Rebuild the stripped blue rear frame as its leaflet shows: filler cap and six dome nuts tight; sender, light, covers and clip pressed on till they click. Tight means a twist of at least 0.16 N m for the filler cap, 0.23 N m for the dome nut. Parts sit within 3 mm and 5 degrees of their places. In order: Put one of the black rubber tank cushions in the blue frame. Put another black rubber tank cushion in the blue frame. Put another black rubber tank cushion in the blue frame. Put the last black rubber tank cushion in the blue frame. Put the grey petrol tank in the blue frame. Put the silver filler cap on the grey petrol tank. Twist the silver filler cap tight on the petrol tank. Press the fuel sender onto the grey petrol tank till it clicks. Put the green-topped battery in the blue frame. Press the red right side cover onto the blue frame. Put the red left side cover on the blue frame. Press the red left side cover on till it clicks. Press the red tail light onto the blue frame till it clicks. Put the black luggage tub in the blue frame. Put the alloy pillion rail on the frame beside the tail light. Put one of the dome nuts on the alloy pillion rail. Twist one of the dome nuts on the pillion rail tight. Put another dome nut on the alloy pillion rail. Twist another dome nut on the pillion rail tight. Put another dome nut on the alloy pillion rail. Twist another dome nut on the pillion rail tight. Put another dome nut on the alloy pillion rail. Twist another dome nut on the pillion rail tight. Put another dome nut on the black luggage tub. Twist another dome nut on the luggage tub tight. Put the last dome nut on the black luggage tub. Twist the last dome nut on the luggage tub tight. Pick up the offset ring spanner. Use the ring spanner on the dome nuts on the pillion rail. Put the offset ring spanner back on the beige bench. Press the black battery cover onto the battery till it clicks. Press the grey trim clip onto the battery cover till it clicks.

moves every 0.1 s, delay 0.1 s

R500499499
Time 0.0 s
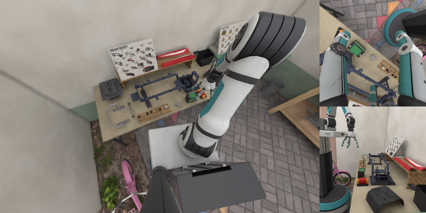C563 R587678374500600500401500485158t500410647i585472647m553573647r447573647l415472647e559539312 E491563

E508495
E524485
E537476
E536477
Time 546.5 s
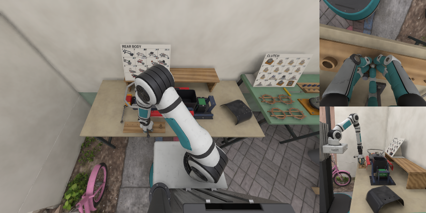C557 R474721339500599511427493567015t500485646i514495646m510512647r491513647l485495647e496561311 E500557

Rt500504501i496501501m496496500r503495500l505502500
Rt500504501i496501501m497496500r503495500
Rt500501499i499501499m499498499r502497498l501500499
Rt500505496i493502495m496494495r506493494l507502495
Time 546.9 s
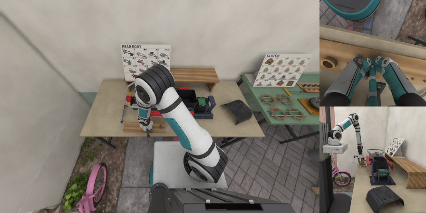C557 R474721339500599511426493567010t500487648i512496648m508511648r492511649l487496648e496561311 E500557

Rt500509494i488504492m492489491r509488490l513504492
Rt500511494i485505491m490487490r510486490l515505491
Rm491488491
Rl514504492
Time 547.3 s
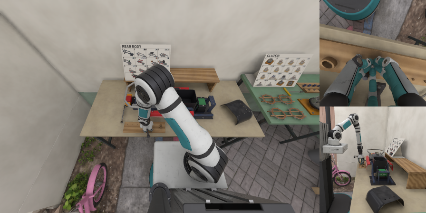C557 R474721339500599511426493567008t500488646i511496646m507509646r493510647l488497646e496561311 E500557

Rl514503492
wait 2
R501485500
R503468500500499500500
R505453501500497500500
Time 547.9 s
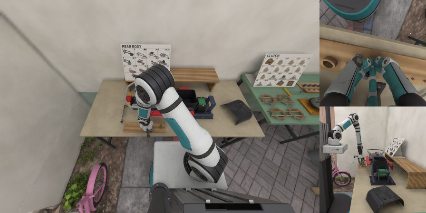C557 R475717339500599511426493567008t500488646i511497646m507509646r493510647l488496646e500556308 E500557

R507446502500496500500
R508440504499495500500
R509438506499494499500t500511494i485504491m492488492r509487491l514503492
R510437507499494499500
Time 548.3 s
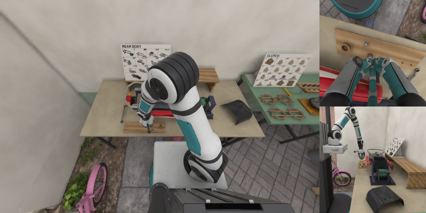C557 R477697340499599511423493563008t500488646i511497646m507509646r493509647l488496646e511544300 E500557

R510438508499494499500
R512441510499493499500
R513447514499492498500
R518458523499489498500
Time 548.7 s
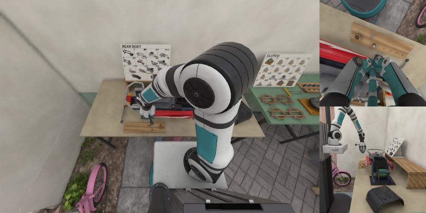C557 R481671344499600509417494556007t500488646i511496646m507509646r493509647l488496646e527533286 E500557

R523471533499485498500
R528484543499481498500
R532494550498479498500
R534499553498478498500
